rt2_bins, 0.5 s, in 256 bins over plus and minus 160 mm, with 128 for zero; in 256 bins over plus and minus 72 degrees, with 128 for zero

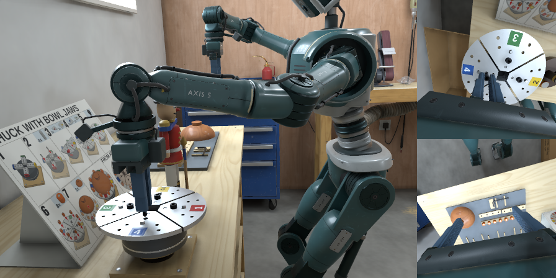R 402 -108 283, 0 0 -100, 0 100 0, 110. L 462 629 140, 0 0 -100, -2 -100 0, 11. Base. Camera 262 1182 403, 14 -96 -26, -99 -12 -6

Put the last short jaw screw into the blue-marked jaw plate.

0 128 128 128 128 128 128 0 128 128 119 128 128 128 255 128 128 128
